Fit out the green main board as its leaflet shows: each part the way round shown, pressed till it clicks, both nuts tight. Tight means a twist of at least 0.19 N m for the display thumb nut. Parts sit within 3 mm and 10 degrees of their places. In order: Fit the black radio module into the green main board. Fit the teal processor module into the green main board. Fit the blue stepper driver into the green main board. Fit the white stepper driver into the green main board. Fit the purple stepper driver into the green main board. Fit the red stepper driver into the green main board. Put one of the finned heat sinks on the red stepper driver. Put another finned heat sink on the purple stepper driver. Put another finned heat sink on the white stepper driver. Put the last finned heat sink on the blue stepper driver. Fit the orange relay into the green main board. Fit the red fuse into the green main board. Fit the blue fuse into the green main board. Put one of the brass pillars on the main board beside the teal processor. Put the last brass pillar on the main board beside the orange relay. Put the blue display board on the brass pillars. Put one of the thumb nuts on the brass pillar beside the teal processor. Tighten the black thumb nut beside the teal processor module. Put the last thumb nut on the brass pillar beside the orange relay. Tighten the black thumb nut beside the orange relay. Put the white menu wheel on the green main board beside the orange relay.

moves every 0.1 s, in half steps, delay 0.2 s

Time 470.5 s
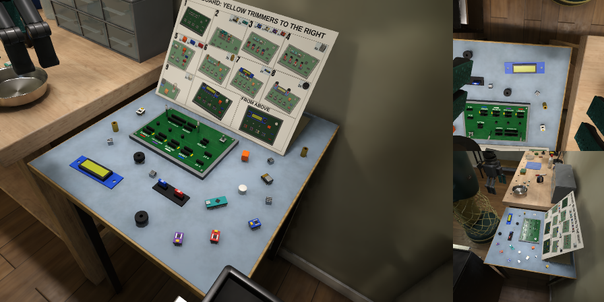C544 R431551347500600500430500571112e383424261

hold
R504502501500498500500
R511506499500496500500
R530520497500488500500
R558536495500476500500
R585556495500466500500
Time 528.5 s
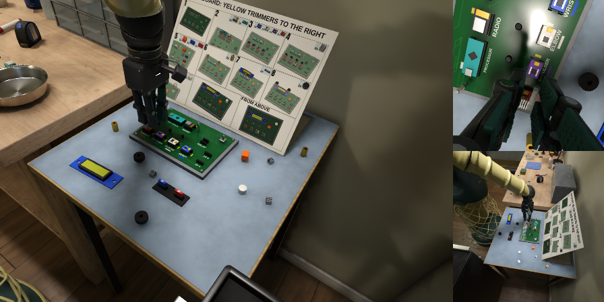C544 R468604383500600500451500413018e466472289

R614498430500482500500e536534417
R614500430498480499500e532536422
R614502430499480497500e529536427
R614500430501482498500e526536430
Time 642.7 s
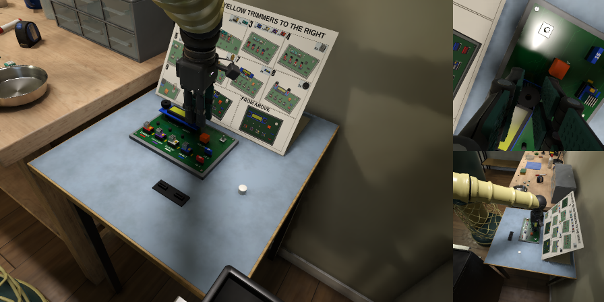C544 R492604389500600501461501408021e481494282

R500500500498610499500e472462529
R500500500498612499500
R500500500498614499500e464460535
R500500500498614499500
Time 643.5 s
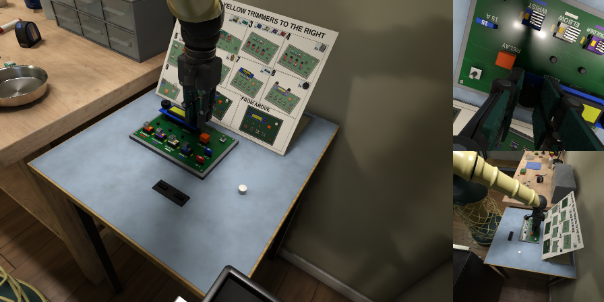C544 R492605390500600500412500548021e468478295

R500500500498616499500e449466551
R500500500498614499500
R500500500498614499500e443472556
R500500500496614499500
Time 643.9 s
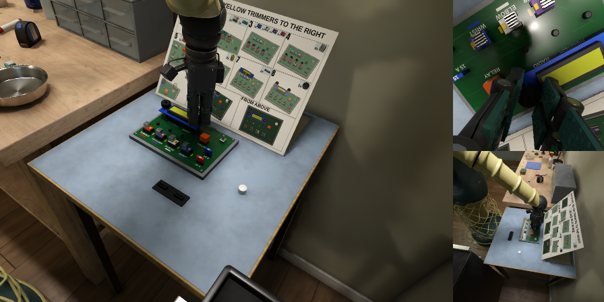C544 R492605390499600500479500598021e458470304

R500500500496614499500e438480558
R500500500498614499500
R500500500498614499500
R500500500498614499500e437492560
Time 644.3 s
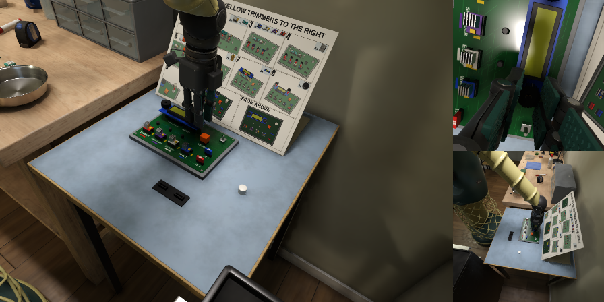C544 R492605390498600501568501573022e446465316

R500500500498614499500
R500500500498614499500e436502560
R500500500498608499500
R500500500498582499500
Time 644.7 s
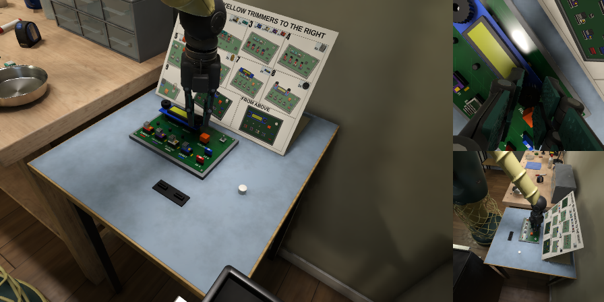C544 R492605390498600502600502507022e434463327

R500500500498552499500
R500500500498526499500
Re496502505
hold
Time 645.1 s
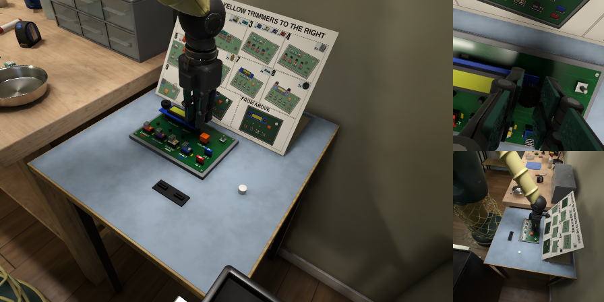C544 R491605390499600502579502439022e424464337

hold
R500500500498498499515
R500500500498498499509
hold
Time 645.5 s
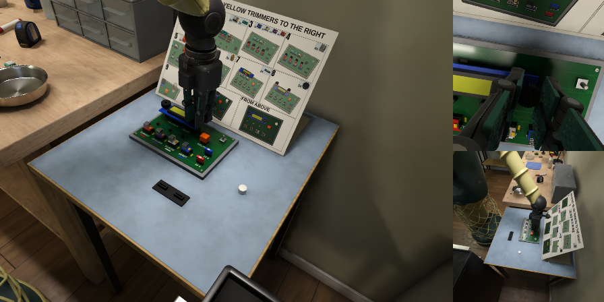C544 R491605390499600501577502436021e423464337

hold
R500500500500496500500
R500500500500480500500
R500500500500458500500
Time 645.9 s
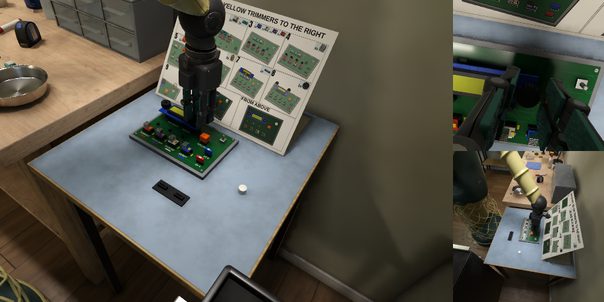C544 R492605390499600501577501436031e423464338

R500500500500426500500
R498500499500400500500e556494446
R500500500500390500500
R500498500502388501500
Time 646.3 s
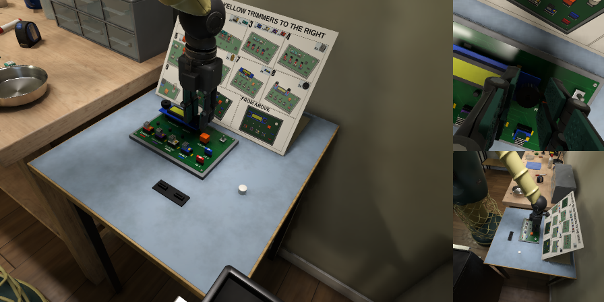C544 R492605390499600500593501464031e427463334

R497498501502386501500e564506442
R498498499500386500500
R501500498500386500500e561516446
R500500500499388502500
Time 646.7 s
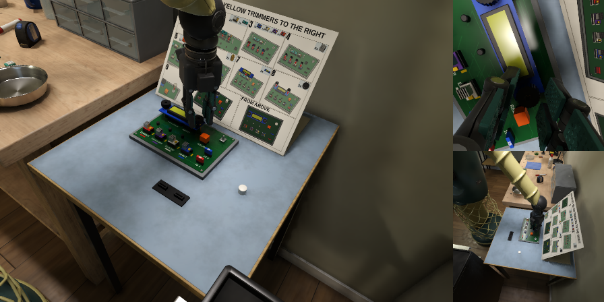C544 R492605390499600500594501535031e440463321

R500500500499388502500e560524447
R499500502500386500500
R499498502500386500500e556530448
R498500499500388500500
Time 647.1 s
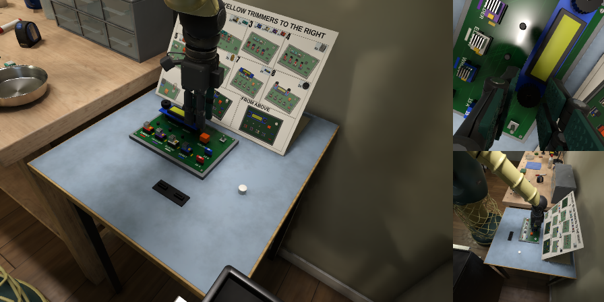C544 R492605390499600499525501597031e453467310

R500500500500388500500
R498500499500386500500e548540454
R497500501500386500500
R500500500499388502500
